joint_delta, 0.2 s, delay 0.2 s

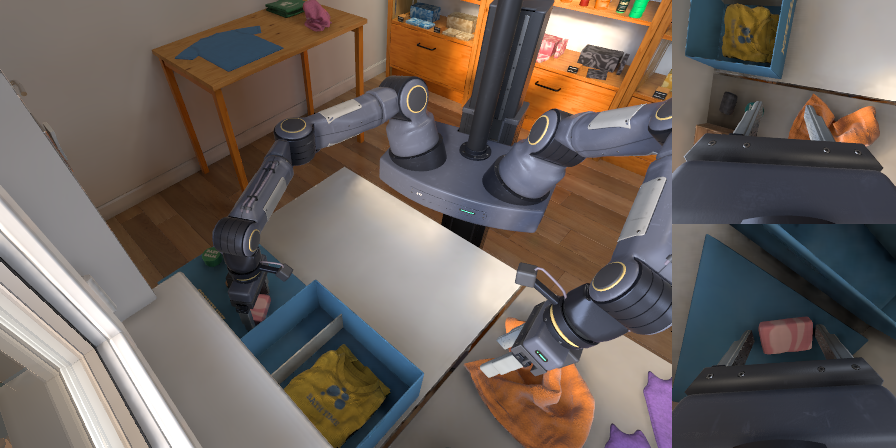R joints 20 81 69 38 -87 86 -96, 689 -237 41, 6 2 -100, 92 38 6, 90. L joints 22 43 24 63 -9 68 -104, 617 246 201, 16 -45 -88, -96 11 -24, 60. Torso joints 505. Base. Camera 977 216 814, -55 -41 -72, -54 84 -6

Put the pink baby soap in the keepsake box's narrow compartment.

R500500499500501501500492 B500500500
